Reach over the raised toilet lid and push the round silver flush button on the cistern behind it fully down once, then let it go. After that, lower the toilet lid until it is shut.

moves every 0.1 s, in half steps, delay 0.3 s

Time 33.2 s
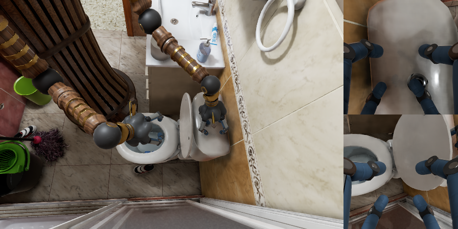C567 R498694314547580538565498424076t500452678i548500679m500547679r452500679e391671352 L579723327530589467425501433088t500554679i553500679m500447679r466500671e491656430

Lr450500511
R503500501 L497532503r448500510
R515500500 L495526504r446500509
R530500501 L496516506r445500507
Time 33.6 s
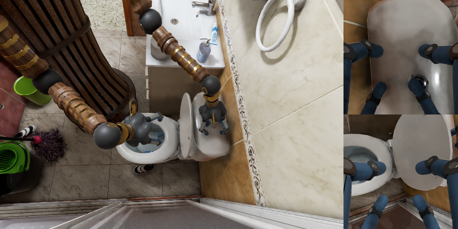C567 R498694314547580538565498424076t500452678i548500679m500547679r452500679e391671352 L579722327530589467425501433088t500554679i553500679m500447679r465500672e491656430

R548498501 L494502511r444500505
R563498501 L492486518r445500503
R575494500 L493470526r450499501
R584494499 L494460533
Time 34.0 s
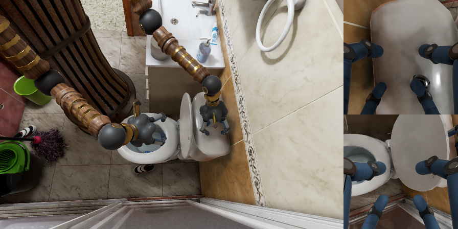C567 R505695314547580538565498424076t500452678i548500679m500547679r452500679e395670350 L580720327531589467425501433088t500554679i553500679m500447679r453500677e491656430

R588494500 L499450537r489499500
R590494499 L501446540r526500501
R588498500 L500448543r537500501
R584504501 L501450547r532500499
